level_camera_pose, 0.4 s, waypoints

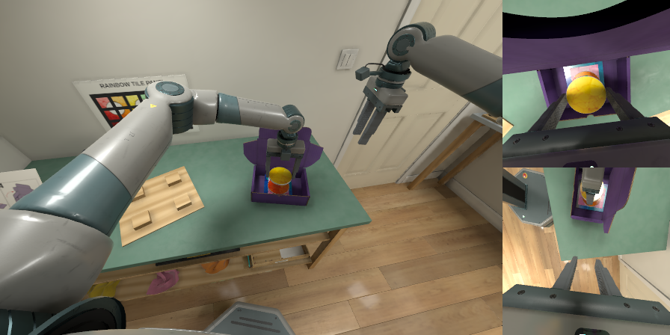R 363 356 488, 0 100 -1, 8 1 100, 44. L 121 556 494, 0 100 0, 100 0 -9, 95. Base. Head 9 46. Camera 657, 0 72 69, 100 0 0
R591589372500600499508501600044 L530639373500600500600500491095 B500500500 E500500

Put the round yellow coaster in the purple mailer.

L530646374500600500600500491087 E499500
